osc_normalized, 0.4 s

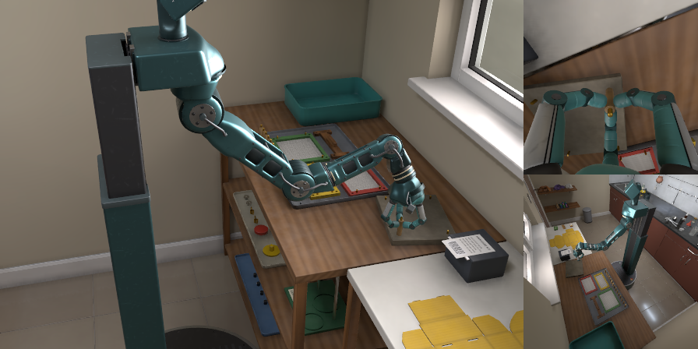R 617 -81 55, -2 2 -100, -63 77 3, 12, tips 0 -15 136, 12 7 137, -12 7 137. Base. Camera -130 -1299 1056, 23 82 -52, 96 -27 0

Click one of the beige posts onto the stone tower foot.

[-0.068, 0.084, 0.211, 0.000, -0.002, 0.047, 0.62, 0.000, -0.044, 0.001, 0.054, 0.028, -0.003, -0.048, 0.025, -0.004, 0.000, 0.000, 0.000]
